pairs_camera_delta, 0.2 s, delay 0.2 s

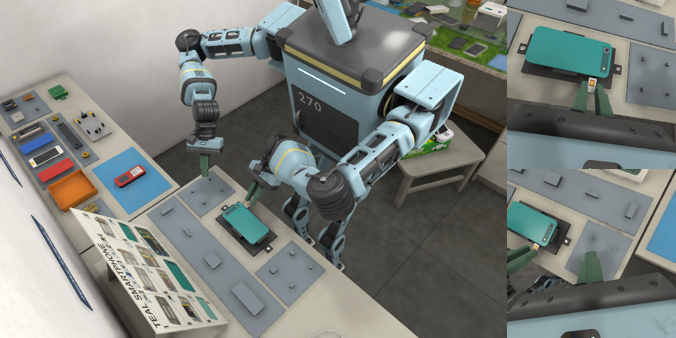R -163 12 1189, -5 95 32, -99 -10 14, 0. L -8 101 1176, -44 84 33, -66 -55 51, 14. Base. Camera 1845, -4 -66 -75

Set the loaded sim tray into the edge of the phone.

R: position x=+0 y=+0 z=+0 | L: position x=-5 y=+6 z=-4 rotation rx=+0.0 ry=-0.8 rz=-0.9 grip=-5 | base forward=+0 left=+0 turn_left=+0.0
